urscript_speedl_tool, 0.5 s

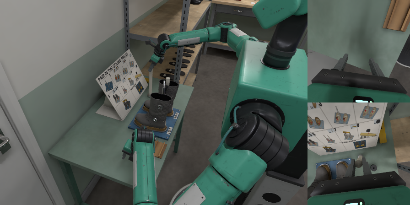R 12 683 1188, -34 93 13, 34 0 94, 21. L -66 830 598, -25 95 18, 91 30 -30, 67. Base. Camera 906, 3 63 78, 100 -4 0

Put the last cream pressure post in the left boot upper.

speedl(in_tool([0.028, 0.002, -0.071, 0.00, 0.00, 0.00]), a=5) # right
rq_move(254) # right
speedl(in_tool([0.000, 0.000, 0.000, 0.00, 0.00, 0.00]), a=5) # left
rq_move(100) # left
set_base([0.000, 0.000, 0.000])
